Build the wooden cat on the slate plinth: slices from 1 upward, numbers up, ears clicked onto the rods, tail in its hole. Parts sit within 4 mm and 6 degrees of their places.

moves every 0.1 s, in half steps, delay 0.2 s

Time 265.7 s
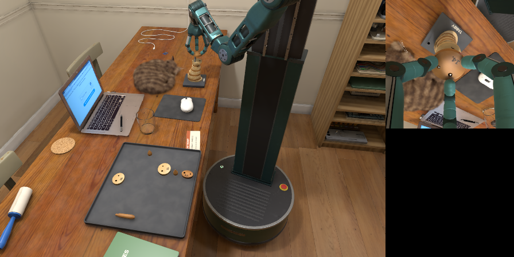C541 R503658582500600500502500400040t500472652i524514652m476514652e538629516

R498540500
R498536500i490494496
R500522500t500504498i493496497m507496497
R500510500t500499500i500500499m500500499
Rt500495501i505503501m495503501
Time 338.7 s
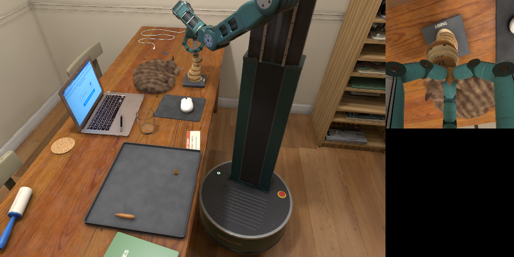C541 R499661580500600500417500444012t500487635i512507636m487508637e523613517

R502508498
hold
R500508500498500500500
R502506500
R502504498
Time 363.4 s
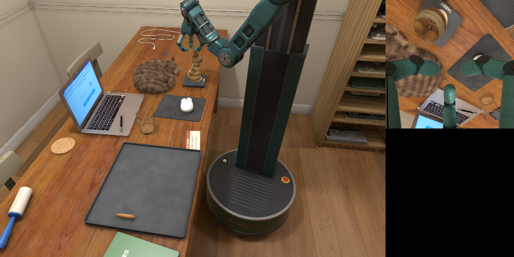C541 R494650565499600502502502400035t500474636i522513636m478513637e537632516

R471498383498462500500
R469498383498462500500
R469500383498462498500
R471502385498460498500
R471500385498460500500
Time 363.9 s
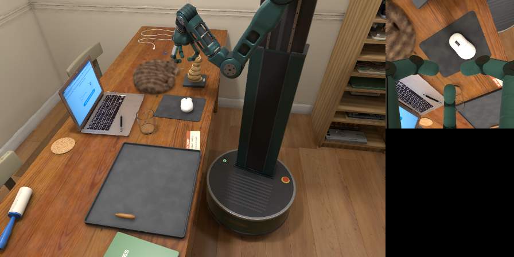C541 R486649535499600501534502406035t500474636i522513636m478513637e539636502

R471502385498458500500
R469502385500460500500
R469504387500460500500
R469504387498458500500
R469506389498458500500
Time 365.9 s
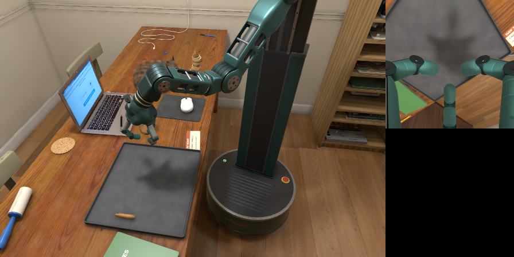C541 R457661418500600502598500518035t500474636i522513636m478513637e527624458

R488544422498482502500
R491536446
R493520476
hold
R498500502
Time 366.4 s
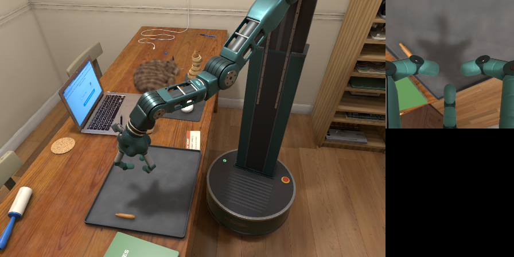C541 R454671398500600501594500534035t500474636i522513636m478513637e521612446

hold
hold
B501500500
B509500500
B524500500
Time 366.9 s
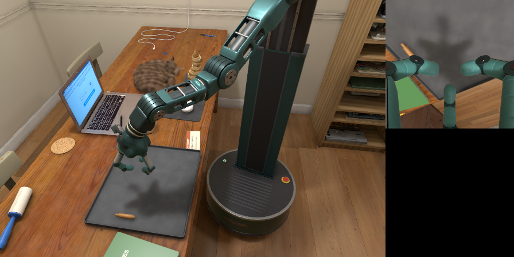C541 R453671398499600501594500534035t500474636i522513636m478513637e521611446

B541500500
B552500500
B555500500
B549500500
B537500500
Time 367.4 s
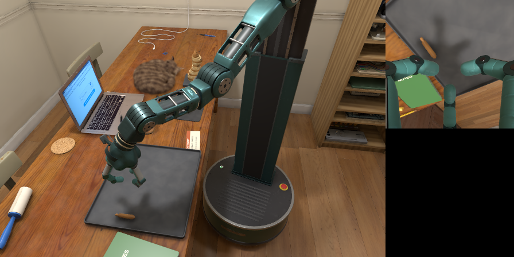C541 R446671382499600500594501533035t500474636i522513636m478513637e515612433

B520500500
hold
hold
hold
R500502498
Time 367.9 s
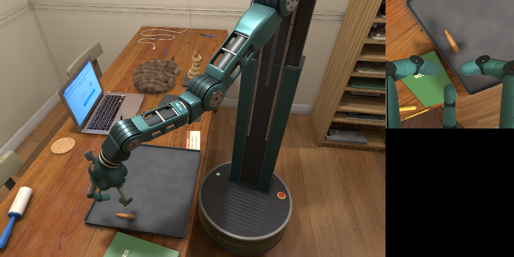C541 R441671370499600501594500533035t500474636i522513636m478513637e508611418

hold
hold
hold
hold
R500500502
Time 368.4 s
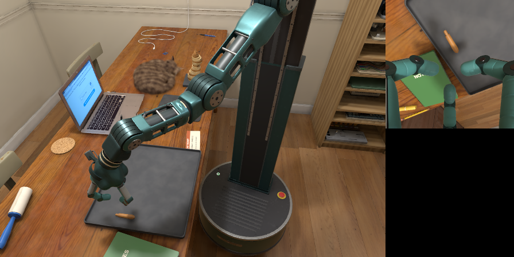C541 R441672370499600501594500533035t500474636i522513636m478513637e509611418

R500512500e500512500
R500528498e500528500
R500544500e500542500
R500552500e500544500
R500554500e500542500
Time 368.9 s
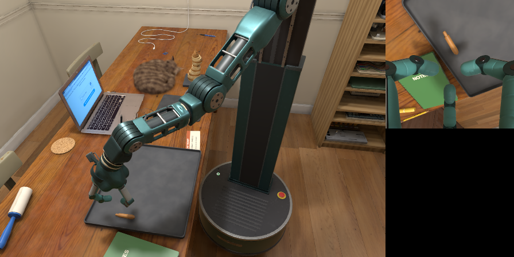C541 R441675370499600501594500533035t500474636i522513636m478513637e509614418

R500548500e500542500
R500542500e500542500
R500540500e500542500
R500540500e500542500
R500540500e500544500
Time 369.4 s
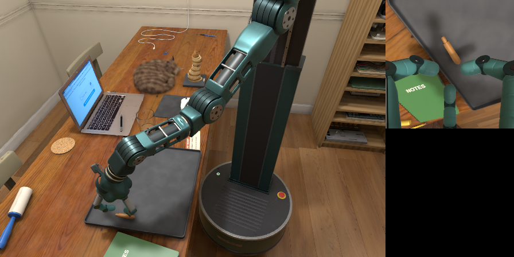C541 R441688370499600501594500533035t500474636i522513636m478513637e509625418

R500538500e500546500
R500526500e500542500
hold
R500500498
hold
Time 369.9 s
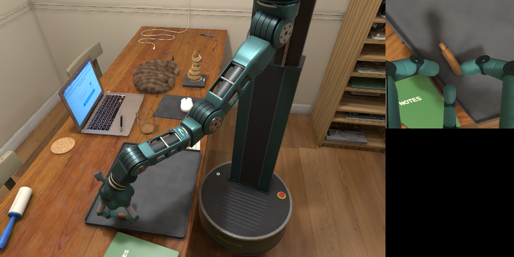C541 R441696370499600501594501533035t500474636i522513636m478513637e509636418

hold
hold
R502504502500496500500
R504508504500494498500
R502520506500494498500
R500528502
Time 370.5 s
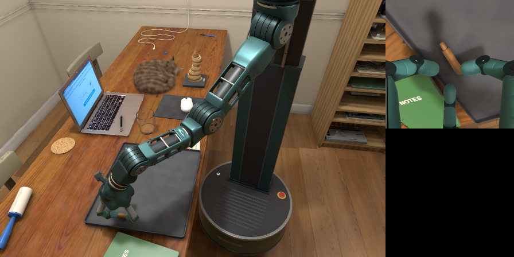C541 R441696370499600501594501534035t500474636i522513636m478513637e509637418

R500532502
R500526500
R500518500
R500510500
R500506500
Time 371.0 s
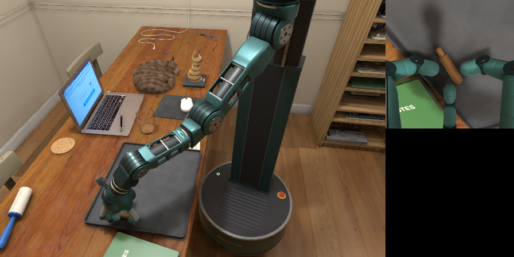C541 R442703371500600501593499537035t500474636i522513636m478513637e508637419

hold
hold
Rt500504500i498499500m503499500
Rt500506500i496498500m504497500
R500500500i496498500
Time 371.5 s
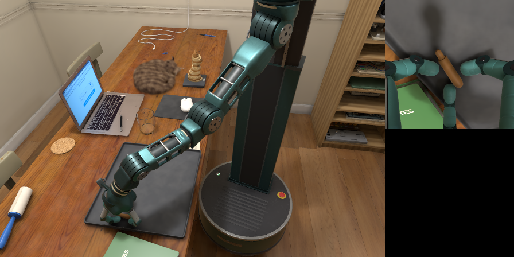C541 R442704371500600501593500537035t500475636i522513636m478513637e508636419

Rt500504500i496497500m504497500
Rt500503500i496497500m504497500
Rt500503500i496497500m504497500
Rt500503500i496497500m505497500
Rt500501500i499500500m505497500
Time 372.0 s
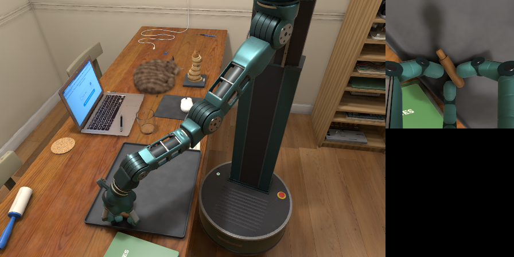C541 R442704371500600501593500537021t500482636i516509637m484509637e508636419

Rt500498500
Ri500500499m506497499
Rm506497499
Rt500502499i497498498m503498497
Rt500504498i495497497m503498496
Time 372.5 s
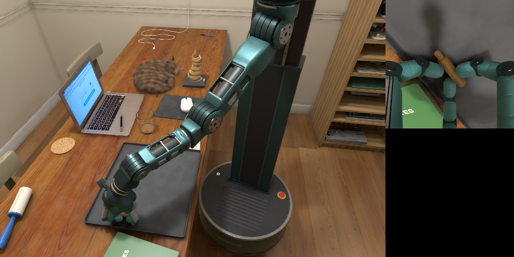C541 R441704371500600501593500537018t500481637i516509637m488507638e508636419

hold
hold
hold
R504500508500502500500
R508500520
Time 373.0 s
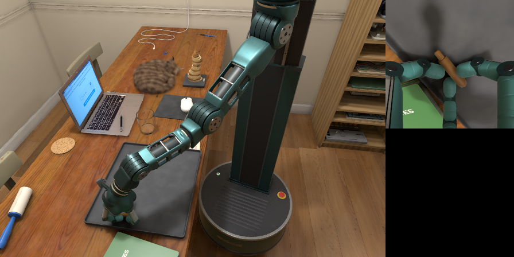C541 R442704371500600501593500537016t500483635i517510637m489506636e508636419

R515500530498504500500
R517500532
R515500528500504500500
R511500522
R506500512
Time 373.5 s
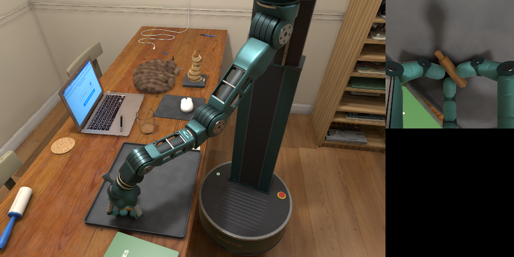C541 R444704377500600499594500535016t500484635i517510637m489506636e512643423

hold
Rt500499500i497498498m499500499
Rt500494501i502501499m493504500
Rt500491501i505503500m489506500
Rt500491501i506504500m489506500
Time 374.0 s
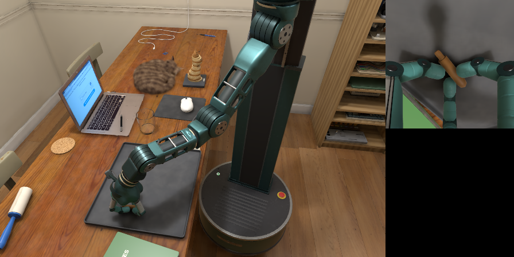C541 R446704379500600500594500534016t500483635i517510637m489507636e514646426

Rt500495500m493504500
Ri502501500m497502500
hold
hold
Rt500501500
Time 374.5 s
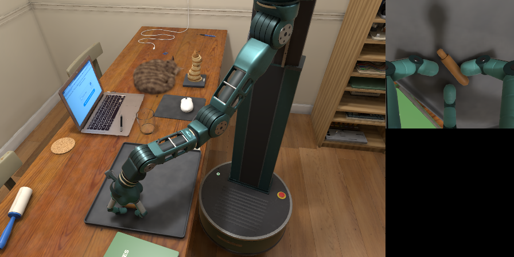C541 R446704379500600500594500534036t500474636i522513636m477513636e514646425

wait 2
R500488500
R500476500
R500466500
R500462500
R500474500
hold
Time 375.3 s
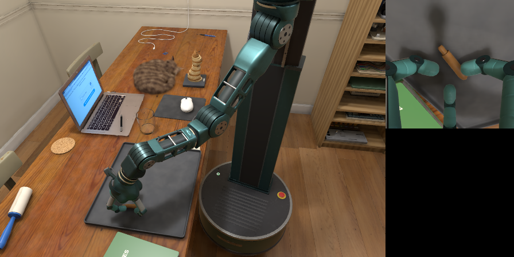C541 R445700379500600500594500534035t500475636i522513636m477513636e514646425

R500500500
hold
R500498500500500502500t500502500i498499500m502499500
R502494500500506508500t500501500m501499500
R504488500500512518500t500502499i496498498m503498498
R506482502499520530500t500503500i497498500m503498500
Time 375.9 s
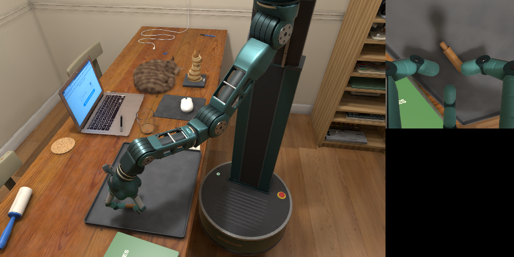C541 R445697379499600500594500534034t500475636i522513636m478513636e514646425

R506480504499526540500t500501499i498499499m502499499
R508482508497528546500t500500501i499500501m500500501
R508488510495528548500t500499500i499499500m501500500
R508502512491528548500t500502500i497498499m503498499
R508514510489526546500t500501500i499500500m500500501
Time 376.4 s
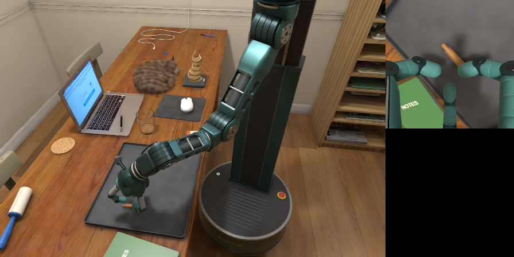C541 R446692380473596501595527516028t500477636i519511636m481511635e525653427

R506522506491518536500t500503499i497499499m502499499
R504520502495510524500t500500501i502501501m499500501
R500512500t500500501
R500506500500502504500
hold
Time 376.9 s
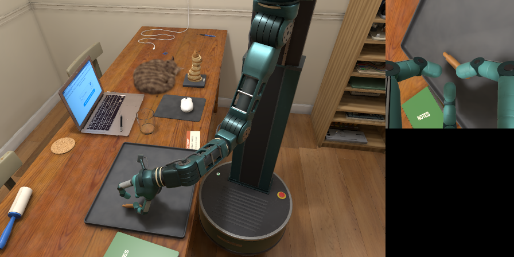C541 R447695382442582503582558497024t500479636i516509635m482510635e536660431

hold
R500508500500502498500
R500516500
R500524500
R500526500
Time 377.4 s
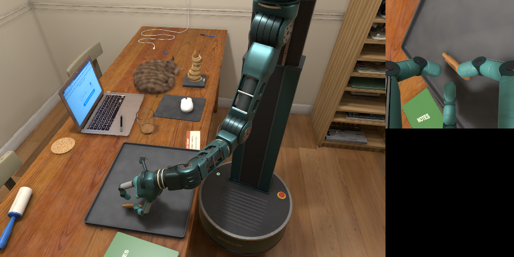C541 R447696382441581503581559496026t500479637i518511636m482511636e536659431

R500524500
R500520500
R500512500
R500506500
hold
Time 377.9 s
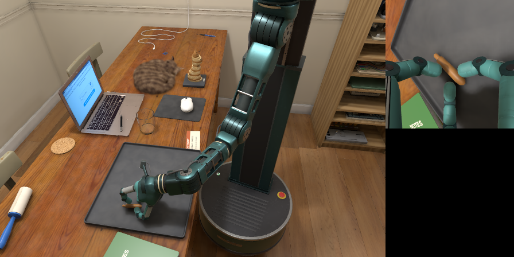C541 R447702382441581504581559495026t500479637i519511636m482511636e535659430

R500502500
Rt500503500i498499500m502499500
Rt500505500i496498500m504498500
Rt500505500
Rt500504500i496498500m504498500
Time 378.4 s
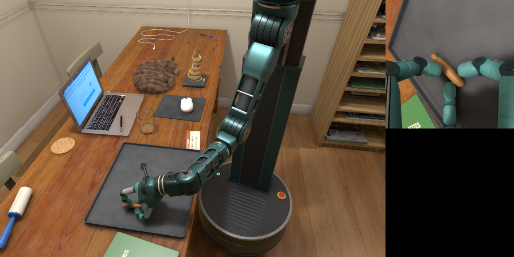C541 R447703382441581504581559495026t500479637i518511636m482511636e535659430

Rt500504500i496498500m504498500
Rt500504500i496498500m504498500
Rt500504500i500500499m500500499
Rt500504500i500500499m500500499
Rt500504500
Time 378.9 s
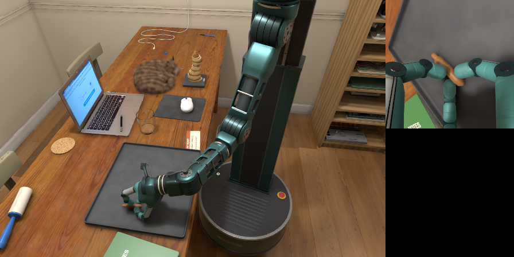C541 R447703382441581504581559495014t500486637i514508637m486508637e535659430

Rt500505500
Rt500501498i497498498m503498498
Rt500501498i495497497m504498497
Rm505498497
Ri496498498m504498498
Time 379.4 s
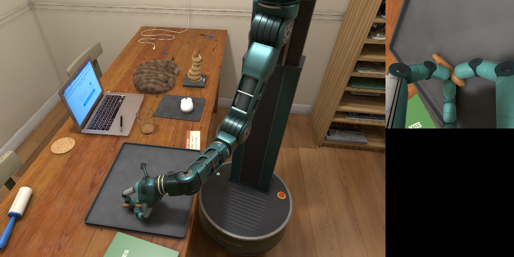C541 R446702381441581503581559495012t500491637i515508637m485508637e535659430

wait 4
R500500500
R500498500
R500496500
R500490500
R500484500
R500478500
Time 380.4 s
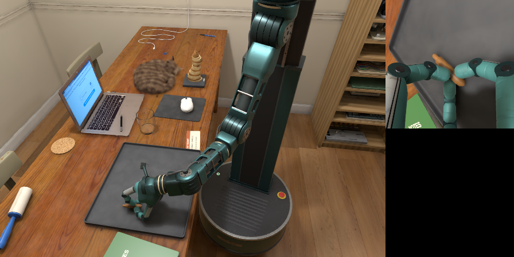C541 R447702381442581504581559495012t500491635i515508637m486508637e535659430

R500472500
R500466500
R498464500
R498472500
hold
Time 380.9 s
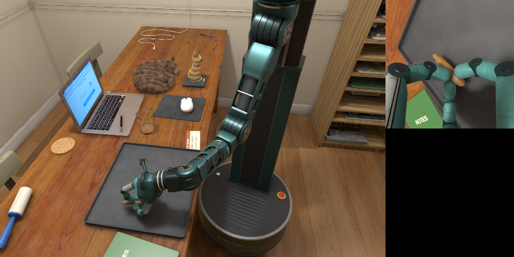C541 R447696381441581503581559495012t500491635i515508637m486508637e536659430

hold
hold
hold
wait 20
R500482502496502494500
R500464504492506484500
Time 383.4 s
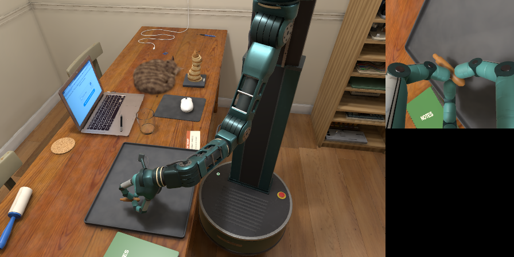C541 R446693381441581504581559495012t500491635i515508637m486508637e535659430

R498450508483512470500
R496446512479516458500
R496446516477518451500
R496448518479518448500
R499452522481518448500
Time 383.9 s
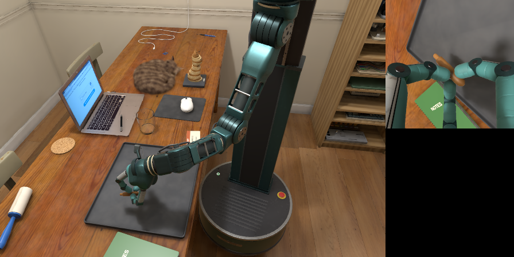C541 R447684383457590498589542484011t500491635i515508637m486508637e530656428

R499452524483518448500
R499456528485520446500
R499460532487520446500
R499466538487520446500
R501474542489518446500
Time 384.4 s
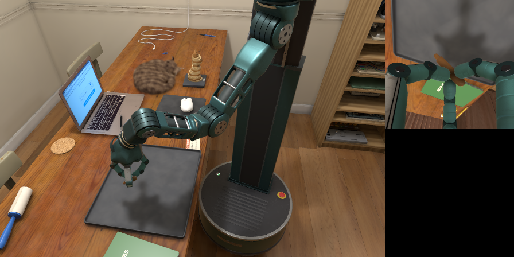C541 R447672388499599485594495465011t500491635i515508637m486508637e512644426

R501496546491518446500
R501518546495516450500
R501536534497510466500
R500540518498504484500
R502528506
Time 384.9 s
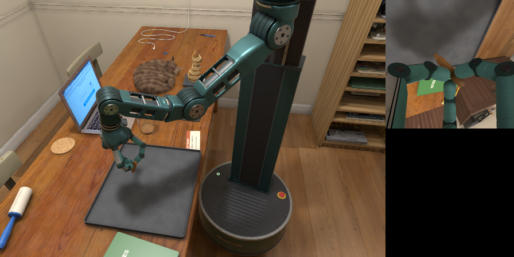C541 R449669398540587473574451453012t500491635i515508637m486508637e495631432

hold
hold
hold
hold
B498500500
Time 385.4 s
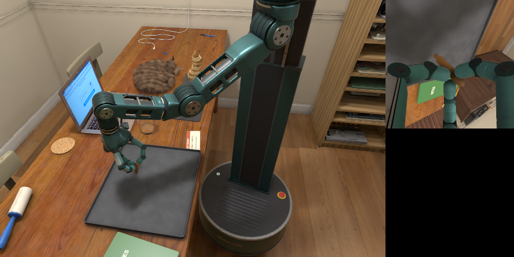C541 R449674401546584471569446453012t500491635i515508637m486508637e494631434

B496500500
B494500500
B493500500
B491500500
B490500500
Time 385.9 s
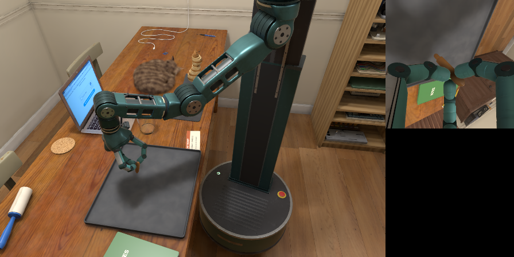C541 R450674402546584471570446453012t500491635i515508637m486508637e495631435

B490500500
B490500500
B489500500
B489500500
B489500500
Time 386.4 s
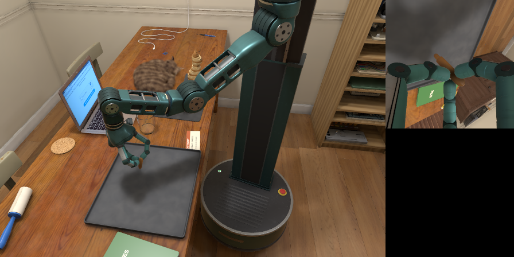C541 R452674407546584471570446453012t500491635i515508637m486508637e497631440

B490500500
B491500500
B493500500
B494500500
B496500500
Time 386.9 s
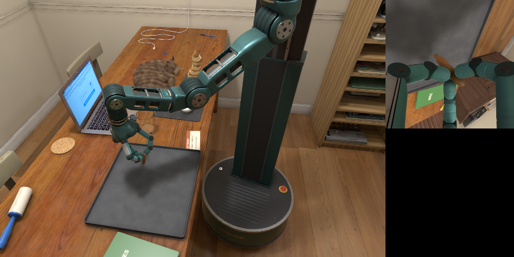C541 R454674412546584471570446453012t500491635i515508637m486508637e499631444

B497500500
B498500500
B493500500
B483500500
B471500500
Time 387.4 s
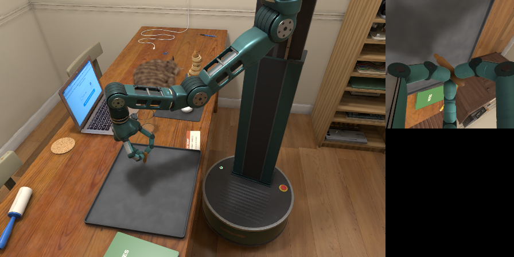C541 R455674413546584471570446453012t500491635i515508637m486508637e500631446

B459500500
B450500500
B441500500
B436500500
B431500500
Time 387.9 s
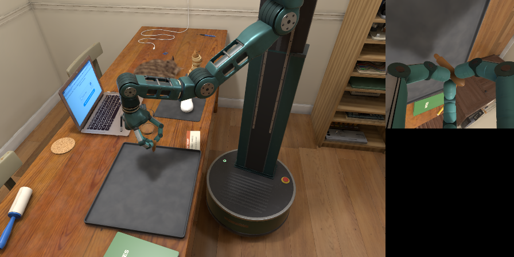C541 R463674430546584471570446453012t500491635i515508637m486508637e506631461

B430500500
B430500500
B433500500
B437500500
B444500500
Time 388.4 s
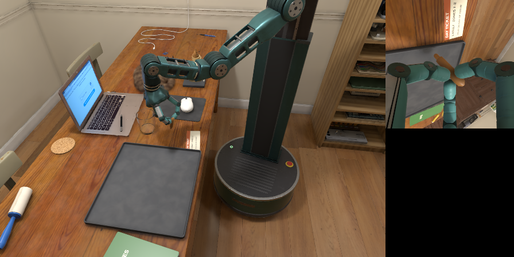C541 R477674462546584471570446453012t500491635i515508637m486508637e521631492

B453500500
B463500500
B474500500
B486500500
hold
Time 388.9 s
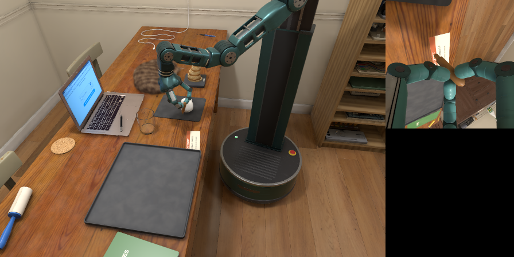C541 R488674485546584471570446453012t500491635i515508637m486508637e532631516

hold
hold
hold
hold
hold
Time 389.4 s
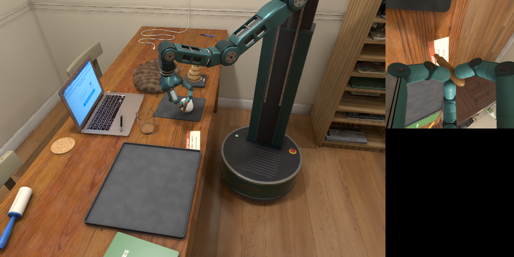C541 R488674486546584471569446453012t500491635i515508637m486508637e533631520

hold
hold
hold
hold
hold
